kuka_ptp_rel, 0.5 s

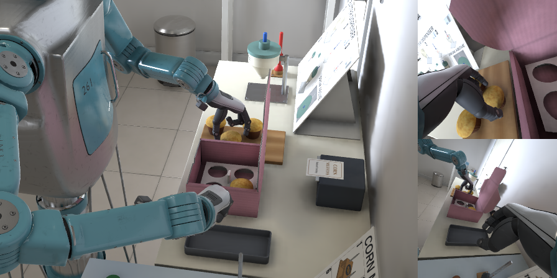R joints 49 70 -64 106 116 -43 -43, 408 -226 990, -9 32 -94, 52 82 23, 25, tips 15 26 125, 21 67 125, 4 67 126. L joints 8 31 -31 120 -3 -86 68, 412 234 879, 4 -8 -100, -89 -47 0, 46, tips 15 -5 125, 15 -89 125, 6 -44 74. Torso joints 391. Base. Camera 518 -1046 1785, -11 81 -58, 99 13 0

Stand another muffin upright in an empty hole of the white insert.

R: GRIP(25.5)
L: PTP_REL {A1 -0.34, A2 -0.21, A3 -0.24, A4 -1.05, A5 -0.51, A6 1.18, A7 0.28}
L: GRIP(42.3)
L: SET_thumb({thumb_x 0.0, thumb_y -2.9, thumb_z 0.0})
L: SET_index({index_x 0.0, index_y 5.6, index_z 0.1})
